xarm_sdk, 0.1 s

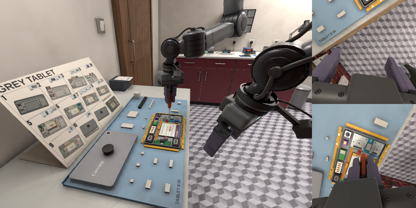R 242 -59 117, 0 0 -100, -92 -40 0, 16. L 109 214 138, 18 -21 -96, -77 -64 0, 94. Base. Camera 254 511 395, 7 -88 -47, -100 -8 -1
right.set_servo_cartesian([241.6, -59.1, 117.0, -179.9, -0.2, -66.7])
right.set_gripper_position(141)
left.set_servo_cartesian([109.5, 214.2, 137.5, 180.0, -16.1, -50.4])
left.set_gripper_position(846)
base.move(0.0, 0.0, 0.0)

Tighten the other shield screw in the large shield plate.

right.set_servo_cartesian([243.6, -59.2, 122.0, -179.9, -0.2, -48.2])
right.set_gripper_position(126)
left.set_servo_cartesian([109.6, 213.5, 137.7, 179.9, -16.1, -50.3])
base.move(0.1, 0.0, 0.0)
